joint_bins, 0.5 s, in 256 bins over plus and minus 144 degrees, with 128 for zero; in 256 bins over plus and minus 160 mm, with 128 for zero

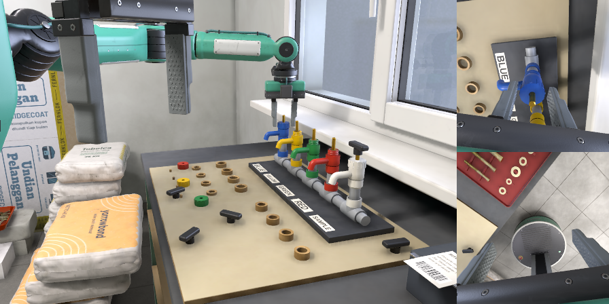R joints 107 23 -89 95 -73 96 -107, 557 -38 344, 0 0 -100, 0 -100 0, 110. L joints 34 90 -37 71 91 -87 95, 437 789 161, 0 0 -100, 92 40 0, 43. Torso joints 635. Base. Camera 760 -305 403, -40 87 -28, 91 41 -2

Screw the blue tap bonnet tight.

128 128 128 128 128 128 128 255 128 128 128 128 128 128 156 63 128 128 128 128
